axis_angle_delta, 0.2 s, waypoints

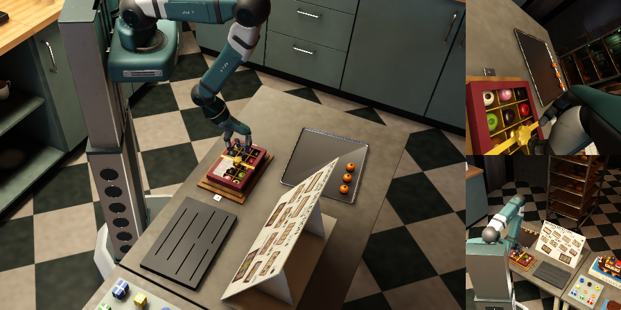R 338 -140 94, -2 -31 -95, 100 -7 0, 10, tips 16 30 122, 16 67 124, 7 43 71. Base. Camera 228 -1265 1231, 6 70 -71, 100 -6 2

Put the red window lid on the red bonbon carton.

position: 3.2 -2.1 4.9; rotation: 0.55 -0.17 -0.81 15.0; gripper: 3.0; thumb: -0.1 -1.5 0.2; index: -0.1 1.0 0.2; middle: 0.0 0.0 0.3
base: 0.0 0.0 0.0
